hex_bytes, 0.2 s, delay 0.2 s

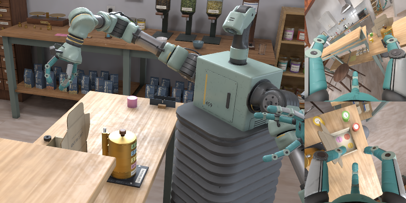R -317 491 1250, -34 92 -20, -46 2 89, 52, tips 0 -34 147, 29 17 146, -30 17 147. L 324 456 885, -100 7 3, 3 4 100, 142, tips 0 82 147, 71 -41 147, -71 -41 147. Base. Camera 801, 2 40 92, 100 -4 0

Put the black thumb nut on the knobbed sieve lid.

7719CE994842702643A2F800800800800800800800800800800800800800800800000800800800800800800800800800800800800
